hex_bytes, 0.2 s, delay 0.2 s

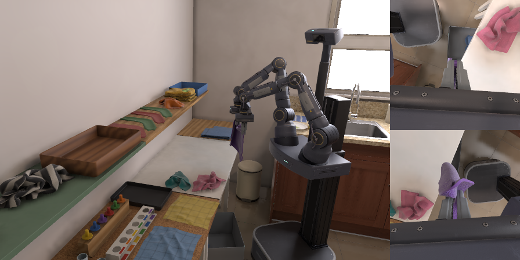R 306 608 1900, 0 100 0, 97 0 23, 6. L 317 608 1707, 0 100 -9, -100 0 -6, 3. Base. Camera 1670, 0 33 94, 100 -1 0

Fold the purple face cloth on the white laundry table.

809802802800800800F107F77FF800800800800FFF79252D8DC
